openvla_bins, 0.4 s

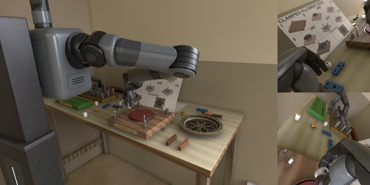R -54 66 1049, 4 95 30, -57 -23 79, 15, tips 17 32 123, 25 63 125, 6 63 124, -14 42 56. L -276 -2 1257, 27 96 9, -92 29 -28, 41, tips 17 -18 124, 26 -75 125, 6 -77 125, -13 -40 67. Base. Camera 469, -4 -95 -29

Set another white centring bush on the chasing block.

198 114 113 127 112 121 0 128 128 128 128 128 128 128 128 128 128 128 128 113 151 96 155 220 158 105 128 128 128 128 127 128 128 129 128 128 128 129 128 128 128
